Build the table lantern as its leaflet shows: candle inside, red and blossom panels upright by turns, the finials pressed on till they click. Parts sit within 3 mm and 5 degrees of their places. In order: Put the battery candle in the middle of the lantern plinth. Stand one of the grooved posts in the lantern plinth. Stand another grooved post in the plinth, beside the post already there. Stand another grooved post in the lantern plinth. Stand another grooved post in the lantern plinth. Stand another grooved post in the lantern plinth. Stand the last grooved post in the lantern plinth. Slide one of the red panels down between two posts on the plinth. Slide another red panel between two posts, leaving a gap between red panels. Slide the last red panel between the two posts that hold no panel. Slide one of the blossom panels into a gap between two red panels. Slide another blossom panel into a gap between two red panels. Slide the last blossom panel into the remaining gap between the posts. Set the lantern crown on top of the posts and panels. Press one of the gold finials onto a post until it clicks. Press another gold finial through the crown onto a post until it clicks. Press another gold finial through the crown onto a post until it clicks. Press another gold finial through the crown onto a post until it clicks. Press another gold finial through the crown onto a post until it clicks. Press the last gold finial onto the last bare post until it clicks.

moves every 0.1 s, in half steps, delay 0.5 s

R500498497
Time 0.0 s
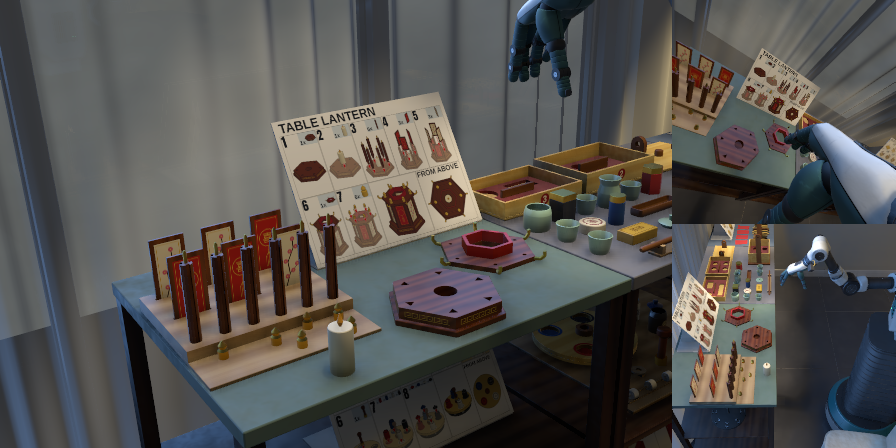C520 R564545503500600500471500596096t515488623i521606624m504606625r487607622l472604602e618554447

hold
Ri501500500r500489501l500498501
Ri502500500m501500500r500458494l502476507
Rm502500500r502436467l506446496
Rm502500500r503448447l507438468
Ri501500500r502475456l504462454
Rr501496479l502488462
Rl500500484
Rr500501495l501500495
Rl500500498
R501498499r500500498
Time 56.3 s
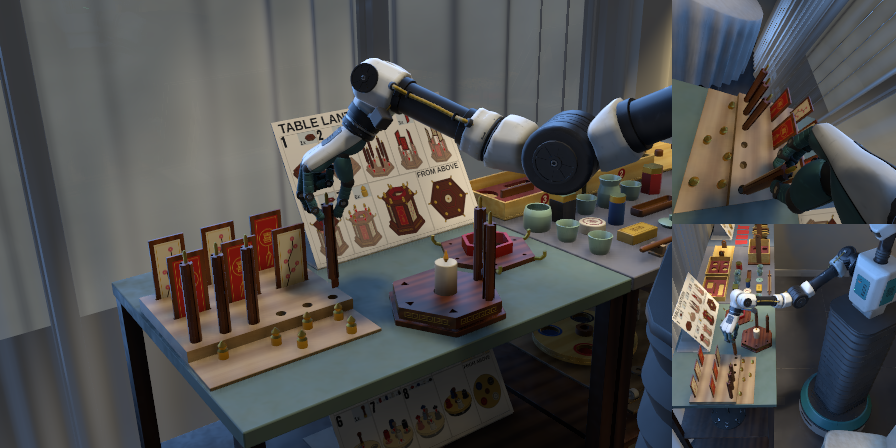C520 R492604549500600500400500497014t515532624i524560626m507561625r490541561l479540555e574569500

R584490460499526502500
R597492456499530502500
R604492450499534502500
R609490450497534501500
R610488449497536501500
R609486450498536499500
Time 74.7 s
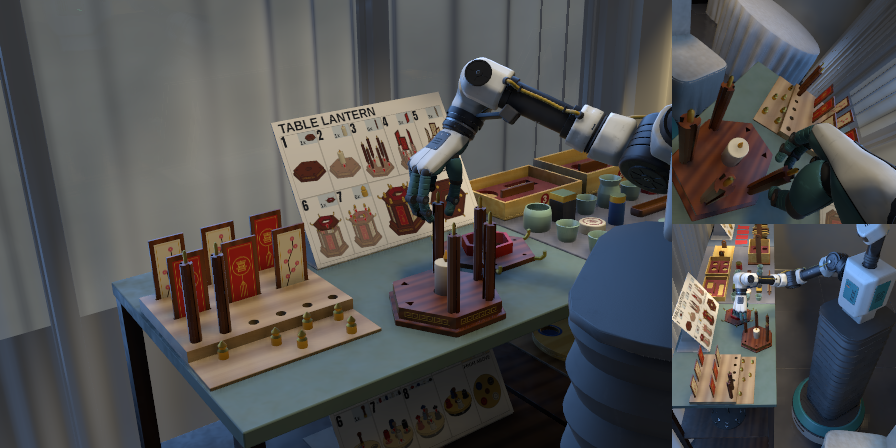C520 R539612565502600497411500453030t515524624i524569625m506569625r490540566l479539559e618581532

R454436476500506500500
R425450462500510500500
R407468453503514499500
R397480447503516499500
R397482447502516501500
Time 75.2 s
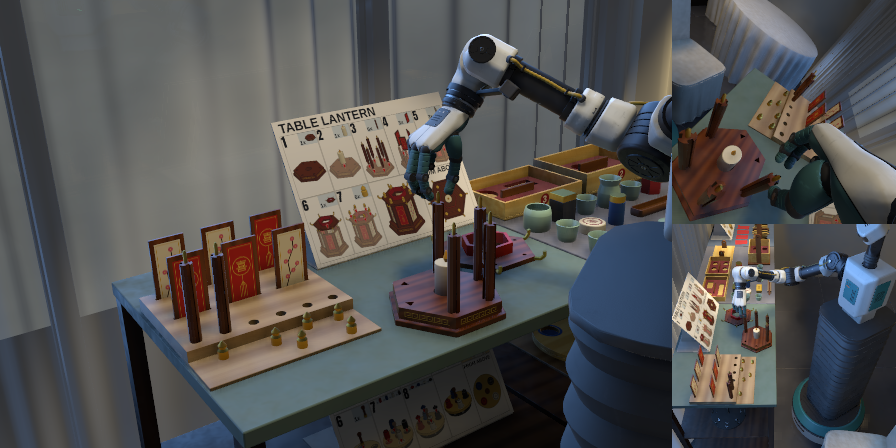C520 R537599564502600497411500454029t515525624i524568625m506569625r490540566l479539560e617577535

R398484448502514501500
R400486449502514501500
R398490448503516499500
R397494447502516501500
R397496447504514502500
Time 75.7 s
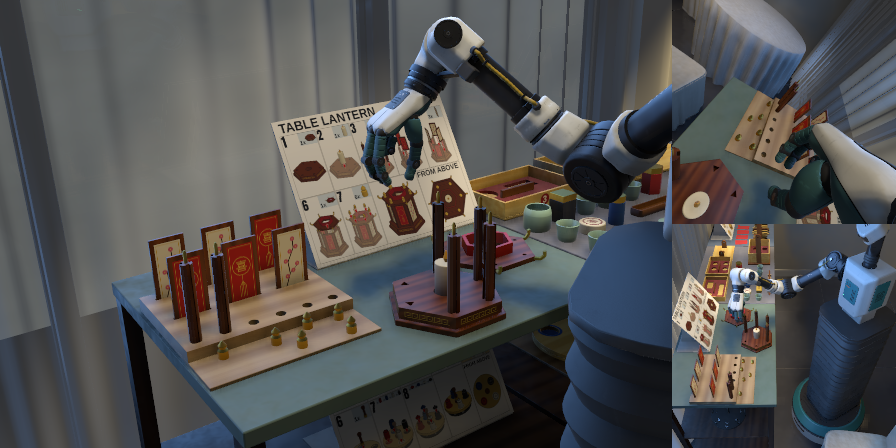C520 R515591554501600497407500464029t515525624i524568625m506569625r490540566l479539560e590583524

R398500448504514502500
R398504448504516502500
R398508448502516501500
R398514448502516501500
R399520451504516502500
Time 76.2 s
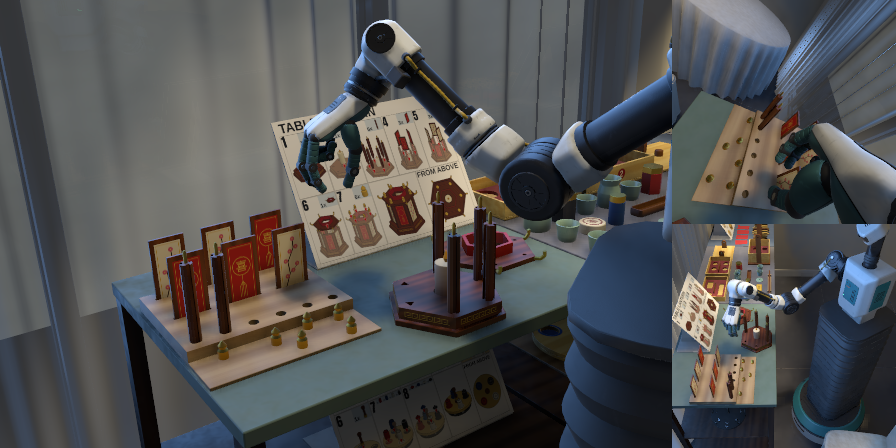C520 R490590542501600498403500476029t515525624i524568625m506569625r490540566l479539560e565580507

R403526453504514502500
R410526457504514502500
R430528465
R454526476501508503500
R481518490
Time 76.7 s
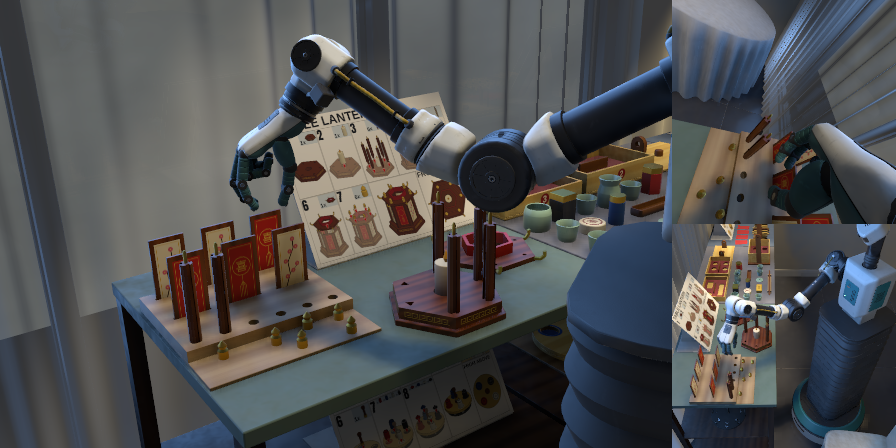C520 R462594528501600499400501490029t515525624i524568625m506569625r490540566l479539560e549570493

R496506495
hold
hold
hold
hold
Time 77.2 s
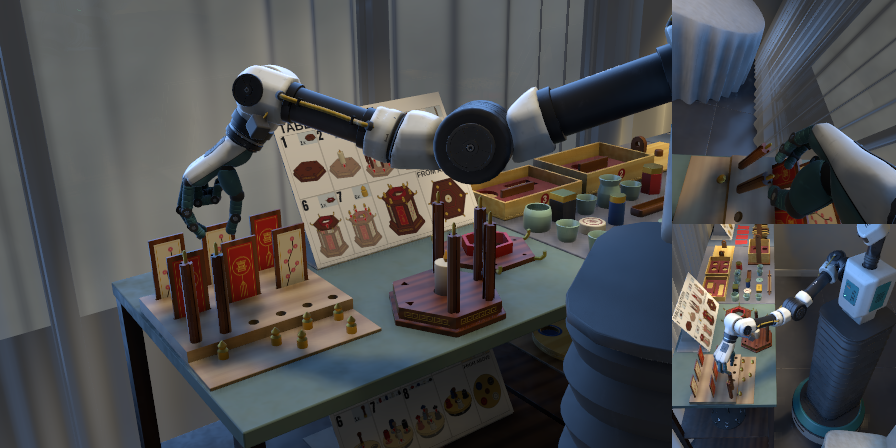C520 R449599522500600500400500497029t515525624i524568625m506569625r490540566l479539560e542560488

R501516498
R501536498
R503552499
R501552498
R502544496
R502530496
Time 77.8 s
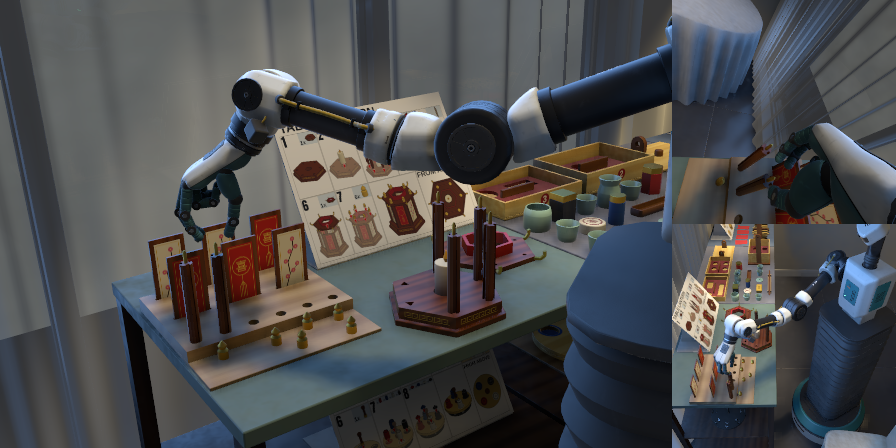C520 R449600522500600500400500497029t515525624i524568625m506569625r490540566l479539560e542561488

R502514496502500501500
hold
hold
hold
hold
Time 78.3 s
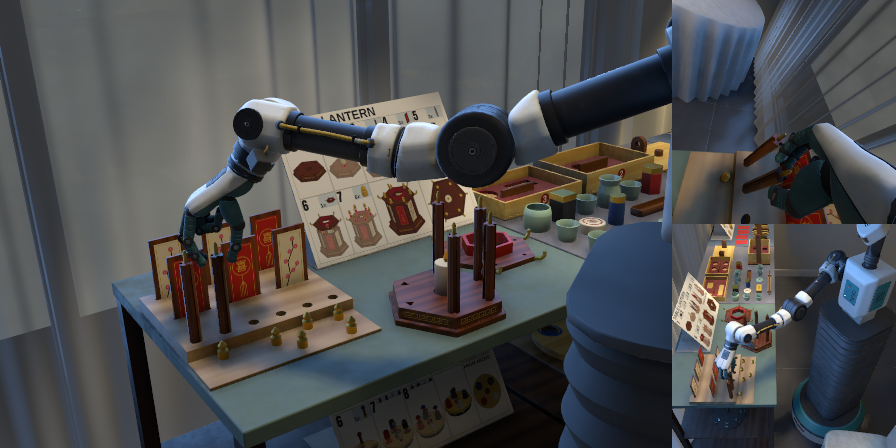C520 R449612523500600500400500497029t515525624i524568625m506569625r490540566l479539560e543562488

hold
Rt500505500i500496500m500495500
hold
Rt500505500i500496500m500495500
Rt500504500i500496500m500495500
Rt500504500i500496500m500495500
Rt500504500i500496500m500495500
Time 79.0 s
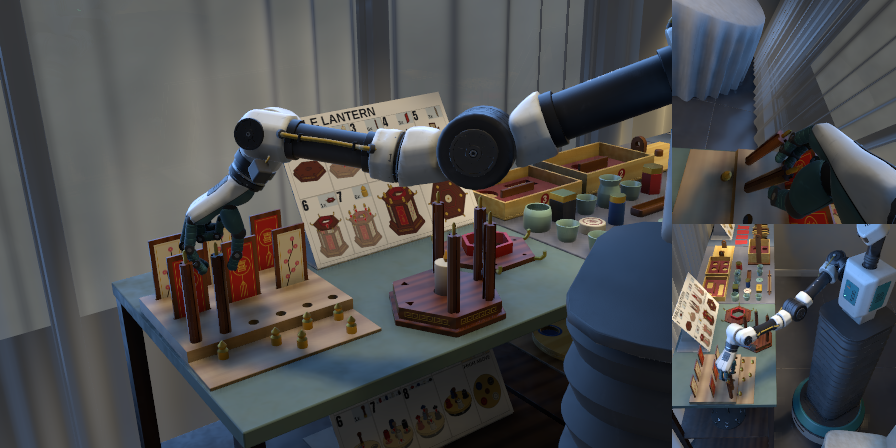C520 R449614523500600500400500497025t515527624i524567625m506566625r490540566l479539560e543563488

Rt499500500i499496500m500499500
Ri499495500
Rt500505499i499499500m500497499r500500499l500500499
Rt501507499r500500497l500500498
R502494496t501508498l501500497
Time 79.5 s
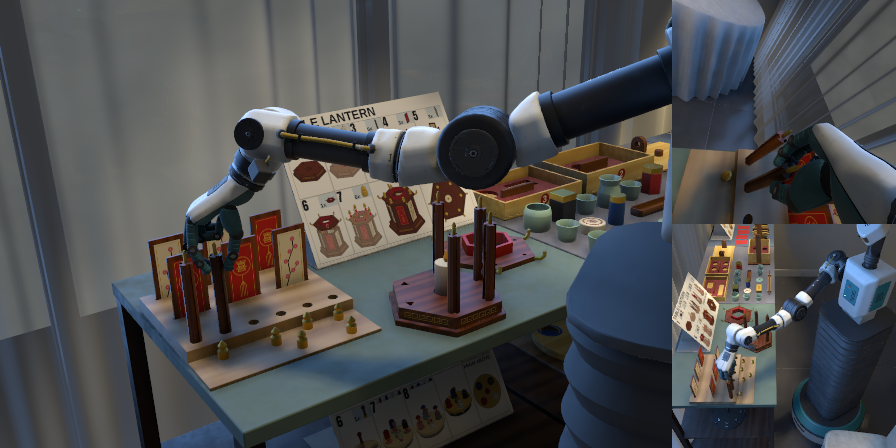C520 R449613523500600500400500497015t515531625i524561625m506560626r490540566l479539560e543563488

R502480496i500498499m500497499r500500497
R502462496r500501498l501501498
R501450498r500501498
R502452496
R502468496
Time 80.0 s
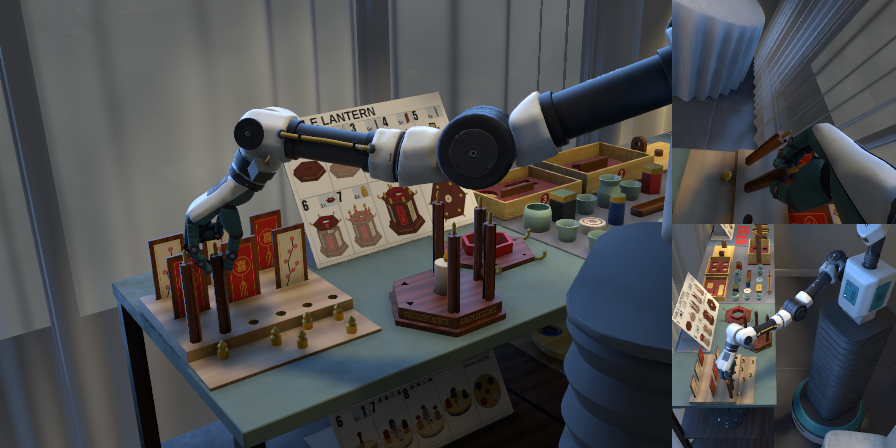C520 R449613523500600500400500497014t515532625i523561626m506560626r490540564l479539558e543563488

hold
hold
R501496498
hold
hold
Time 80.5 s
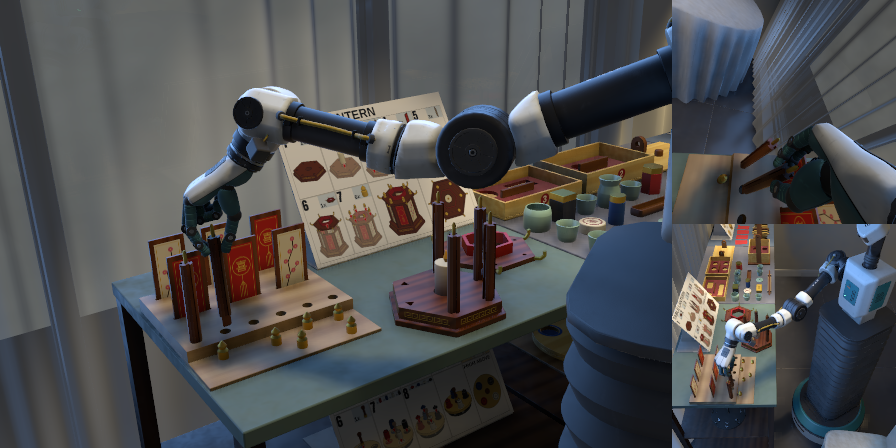C520 R449605522500600500400500497014t515532624i524561625m506560626r490541561l479540556e542562488

hold
hold
R504496497
hold
R502496496
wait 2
R524496502500496500500
